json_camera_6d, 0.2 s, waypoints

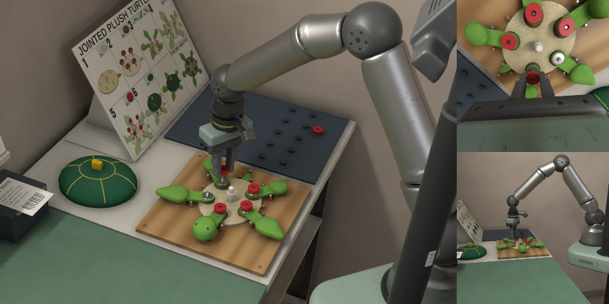R -11 36 1678, -6 79 61, -81 31 -49, 25. Base. Camera 1104, 6 -79 -61
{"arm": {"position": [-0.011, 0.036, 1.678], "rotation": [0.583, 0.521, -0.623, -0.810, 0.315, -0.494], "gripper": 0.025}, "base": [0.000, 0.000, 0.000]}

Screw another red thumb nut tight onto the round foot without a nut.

{"arm": {"position": [-0.012, 0.045, 1.686], "rotation": [0.582, 0.523, -0.623, -0.811, 0.314, -0.493], "gripper": 0.000}, "base": [0.000, 0.000, 0.000]}
